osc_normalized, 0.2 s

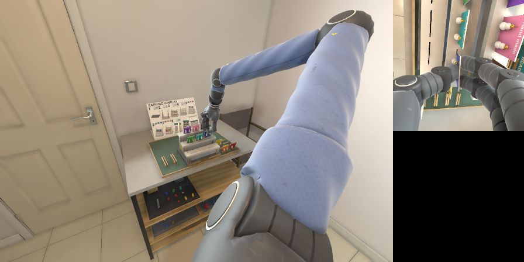R 432 -882 188, 21 -12 -97, 84 -48 24, 0, tips 0 -8 176, 15 9 177, -15 9 177. Base. Head -62 28. Camera 95 -90 653, 41 -77 -48, -88 -47 0

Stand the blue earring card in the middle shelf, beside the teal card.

[-0.022, -0.035, 0.004, -0.016, -0.025, 0.074, 1.00, 0.000, 0.000, 0.000, 0.000, 0.000, 0.000, 0.000, 0.000, 0.000, 0.000, 0.000, 0.000, 0.000, 0.000]
